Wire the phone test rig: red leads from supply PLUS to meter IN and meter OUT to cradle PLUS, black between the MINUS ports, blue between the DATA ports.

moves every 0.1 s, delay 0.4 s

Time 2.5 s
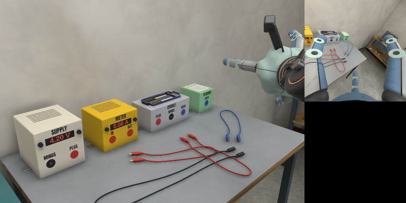C521 R563535398510516598599508489142t500418647i571541647m429541647e609460357

hold
B503501505
B512503519
B524507536
B535510551
B541512560
B542513564
B540513562
B535511553
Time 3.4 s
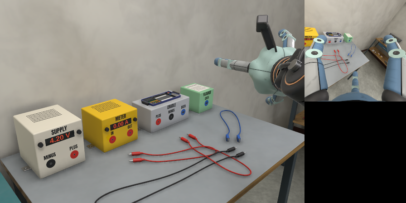C521 R553535399500516599600508499142t500418647i571541647m429541647e603460362

B526508539
B514504523
hold
hold
hold
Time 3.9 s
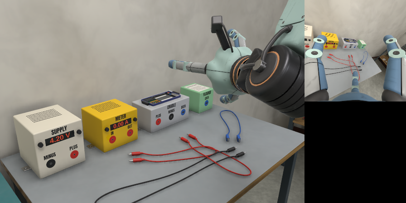C521 R531536399481516597598508518142t500418647i571541647m429541647e589460372

hold
hold
hold
hold
hold
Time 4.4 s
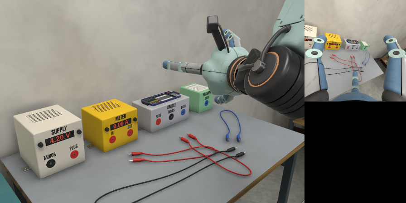C521 R529535397478516596597508521142t500418647i571541647m429541647e586460373

hold
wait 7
R497507505496503506500t500511500i491495500m509495500
R493514511492505513500t500512500i490494500m510494500
R490519514489507520500t500511500i490495500m510495500
R489521515487509525500t500507499i491495499m509495499
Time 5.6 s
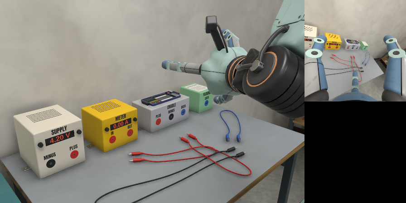C521 R529535398478516596597508521142t500418647i571541647m429541647e586460373

R490520515485510527500t500506500i491495500m509495500
R491519514485510528500t500505500i491494500m509494500
R492517513485510529500t500506500i490494500m510494500
R492516513485511528500t500507500i490494500m510494500
R493516512485512528500t500508500i490494500m510495500
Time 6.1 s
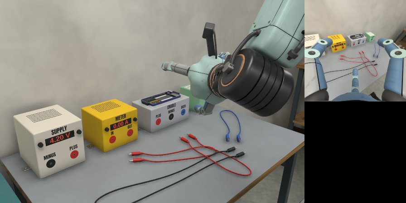C521 R524546405484529594588547501114t500434647i556532647m444532647e582461374

R493515511485513528500t500508500i490494499m510494499
R493513511485513528500t500508500i490494495m510494495
R494513511486514527500t500508500i490494491m510494491
R494513511486515527500t500508500i489494487m511493487
R494513510486516527500t500511495i490494490m510494490
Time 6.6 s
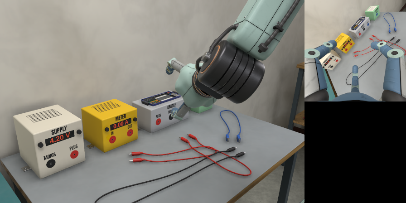C521 R521555411484544588553579470089t500443647i543525647m457525647e583461376

R494513510486517526500t500512492i490495494m510495494
R494513510485517526500t500512489i491495498m509495498
R494512509485517525500t500513490i495497500m505497500
R495512510485519525500t500510493i496497500m504497500
R495512510486519523500t500508497i498499500m502499500
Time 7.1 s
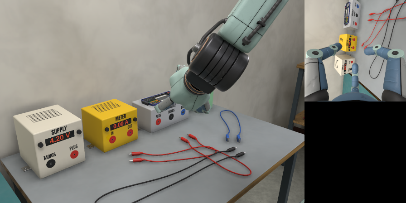C521 R517563417482559578491578439051t500459643i526515633m474515633e584461379

R495512509485520523500t500505499
R495512509485521523500t500505500
R495512510485521522500t500504500
R495512510485521521500t500503500
R494512509485521521500
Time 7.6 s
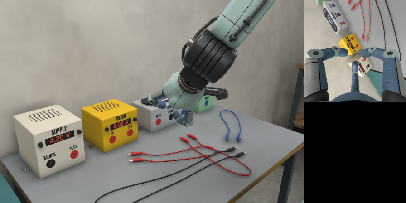C521 R514569421478569569443548433032t500473633i519511633m481511633e584461381

R494512509484522520500
R495512509484523520500
R495512510484524519500
R495512510483524518500
R494513510483524518500
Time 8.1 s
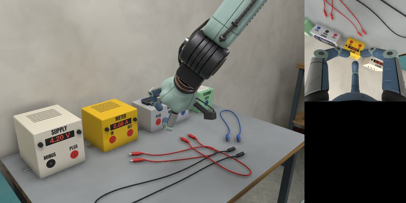C521 R510576426474578557409500458028t500478633i519511633m481511633e583461383

R494514511482523517500
R493517513480522516500
R491522517479521516500
R487532524476517515500
R484539529473513515500
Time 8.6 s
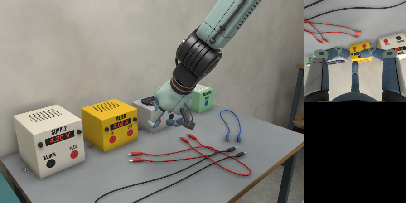C521 R507584431469584544408462507028t500478633i519511633m481511633e579463387

R483540530473515515500
R486537526475517513500
R490532518478518509500
R494527511482517506500
R497523506487512503500
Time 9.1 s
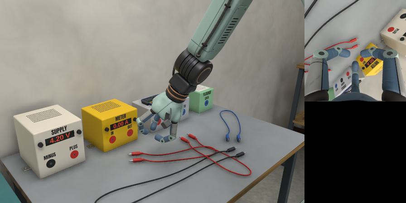C521 R500600442455588518432454557028t500478633i519511633m481511633e568471401

R499520503491507501500
R500512500
R500504499
R500500500500500500500
R500500500
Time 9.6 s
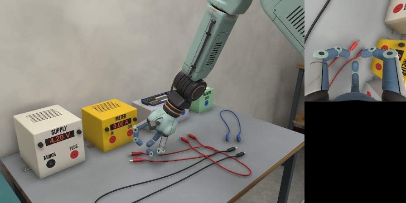C521 R496616449447585502457472586028t500478633i519511633m481511633e559486418

hold
hold
R493503500500504500500
R486507500500508500500
R483509500500509500500
R485509500500508500500
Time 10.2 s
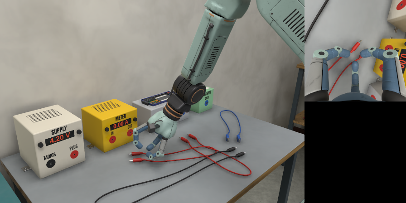C521 R496618449447585500459474587028t500478633i519511633m481511633e558488420

R491508500500505500500
R496508500
R499508500
R500507500
R500504500501495501500
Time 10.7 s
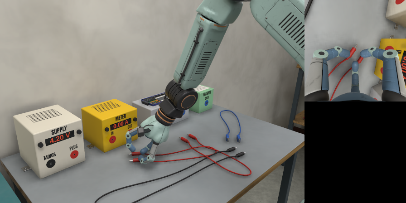C521 R489622449448585507470474592028t500478633i519511633m481511633e552492419

R500502499500489501500
R500501499500484500500
R500502499500481500500
R500502499499480500500
R500501499499480500500
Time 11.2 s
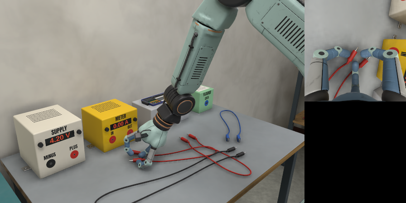C521 R489625449447585506467473590028t500478633i519511633m481511632e551494421

R500502500500482500500
R500503500500485500500
R499504499499491500500
R499505500
hold
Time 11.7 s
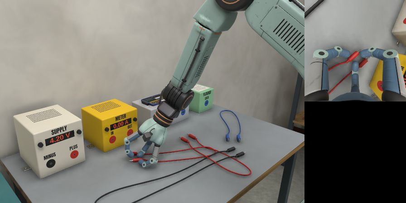C521 R489625448448585489440473576027t500478633i519511633m482511632e552497425

hold
Rm499500502
hold
Rt500501501i498499500m501499502
R499503500t500504500i496497500m504498500
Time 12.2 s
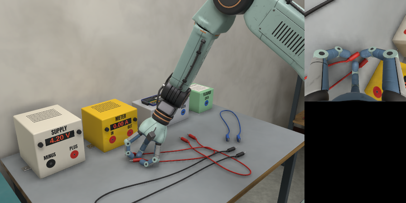C521 R489625448450585482431473567027t500479632i519511633m482511632e552498426

R499501500t500505500i496497500
Rt500505500i496497500m505497500
R499503499t500504500i495498500m504497500
Rt500504500i495498500m504497500
R500504499t500504500i495498500m504497500
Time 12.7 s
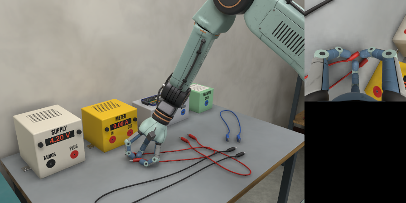C521 R489625448450585482431473567021t500482633i516509633m484510633e552498426

Rt500504500i500499500m504496500
Rt500501499i498498498m502498498
Rt500503498i494496497m505495496
Rt500503497
Rm505495496
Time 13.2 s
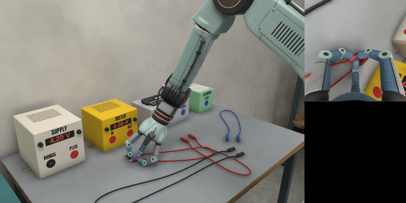C521 R489625448450585482430473567012t500487633i512507633m488509633e552499427

hold
Ri497498500m506495496
R499501499t500505496i496497498m508493494
R499497499t500506496
R499493499i496498498
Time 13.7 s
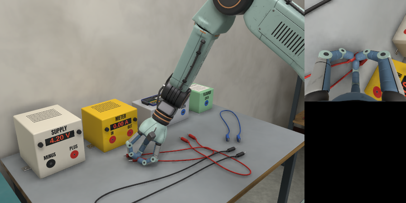C521 R489625448450585482431473567008t500487633i508505630m488509633e552499427

R500489499i498499500
R501486500t500504497i500500501m506494495
R500484500i501500502
R500484500
R500485500
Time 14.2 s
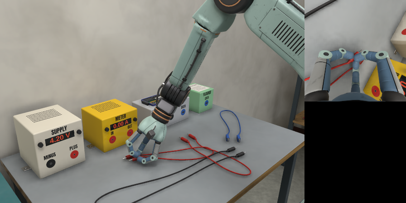C521 R489622448450585482430473567005t500487633i504502627m489509633e553497425

R500487500
R500491500
R500495500
hold
Rt500505497i499500500
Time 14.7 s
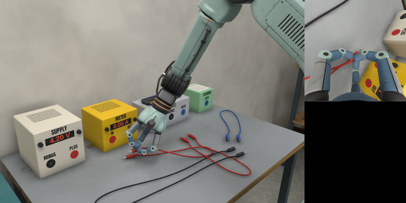C521 R489615448450585482430473567006t500487633i505502628m489509634e556492423

hold
hold
R497497499500502502500
R493493496499504504500
R489494492497507507500
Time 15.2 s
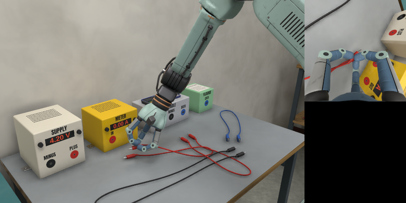C521 R489613447450585481430474567006t500487633i505502628m489509634e556490422

R485498488495511509500
R482500488494514510500
R482501488495516510500
R484502489497516508500
R485502489498516507500
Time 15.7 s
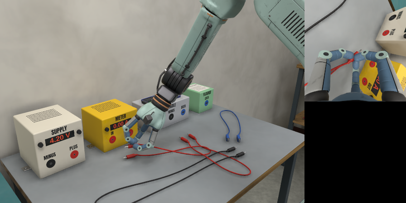C521 R485611445442580484438471573006t500487633i505502628m489509634e557489421

R486502490500516506500
R486501491501516504500
R486501491502515503500
R486501491502515502500
R486501491503515501500
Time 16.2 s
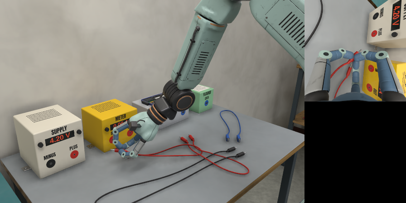C521 R475611439428569498467468589006t500487633i505502628m489509634e552490418

R486501491503515500500
R486501491503515499500i498500499
R485501491503514499500
R484502491502515499500
R484502491501515498500t500504498i499500500m505495496
